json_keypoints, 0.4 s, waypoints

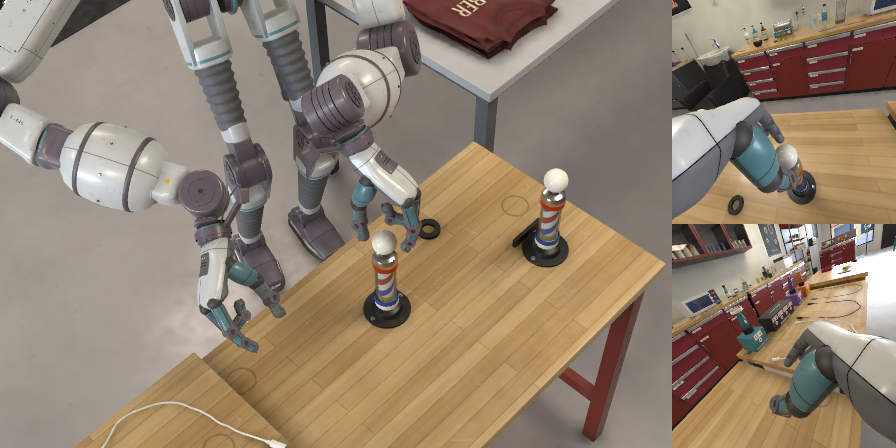R 741 -362 146, 68 36 -64, 47 -88 0, 38, tips 21 18 153, 21 98 155, 9 54 93. L 738 -108 214, 17 -22 -96, -78 -62 0, 36, tips 21 -19 153, 21 -97 154, 9 -54 93. Base. Camera 1676 -664 1565, -57 28 -77, 51 86 -6
{"right": {"points": [658.9, -404.9, 222.5, 727.1, -336.4, 145.8, 754.0, -387.2, 145.9], "thumb": [21.1, 17.8, 153.0], "index": [21.2, 97.5, 154.9], "middle": [8.8, 54.0, 92.7]}, "left": {"points": [717.6, -81.9, 329.4, 716.3, -125.9, 214.3, 760.2, -90.9, 214.1], "thumb": [21.4, -18.9, 153.5], "index": [21.2, -96.8, 154.4], "middle": [8.7, -54.1, 93.0]}, "base": [0.0, 0.0, 0.000]}

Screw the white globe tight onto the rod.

{"right": {"points": [658.8, -405.1, 222.3, 726.9, -336.3, 145.6, 753.9, -387.4, 145.6], "thumb": [21.1, 17.4, 153.1], "index": [21.2, 97.7, 154.9], "middle": [8.8, 54.0, 92.9]}, "left": {"points": [735.6, -107.6, 334.6, 716.7, -128.1, 214.6, 760.2, -92.2, 214.9], "thumb": [21.4, -19.1, 153.5], "index": [21.2, -96.4, 154.5], "middle": [8.7, -54.2, 93.2]}, "base": [0.2, 0.0, 0.000]}
